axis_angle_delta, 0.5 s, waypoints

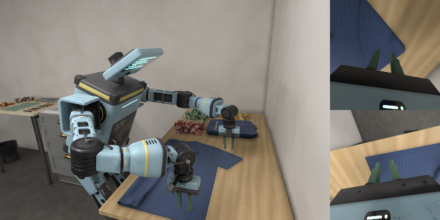R 539 -343 886, 1 0 -100, -100 0 -1, 26. L 670 166 892, 1 0 -100, 100 0 1, 30. Base. Camera 704 -949 1448, -33 90 -29, 94 33 -5

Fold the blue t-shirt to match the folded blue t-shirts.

right position: 0.0 0.0 0.0
left position: 0.0 0.0 0.0; rotation: 0.36 -0.44 0.82 0.1
base: 4.8 0.0 0.0
